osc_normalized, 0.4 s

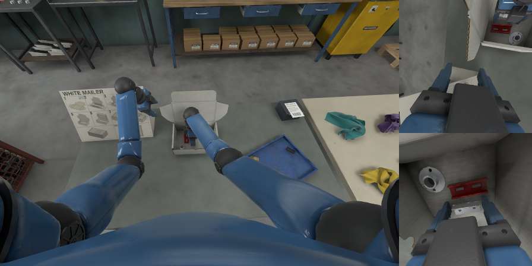R 576 40 16, 0 0 -100, 100 5 0, 74. L 651 237 197, 30 -25 -92, -95 -5 -29, 63. Base. Head 0 58. Camera 99 0 841, 53 0 -85, 0 -100 0

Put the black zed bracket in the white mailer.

[0.004, 0.001, 0.145, 0.000, 0.000, 0.000, -0.57, 0.000, 0.000, 0.000, 0.000, 0.000, 0.000, -0.33, 0.000, 0.000, 0.000, 0.000, 0.000]
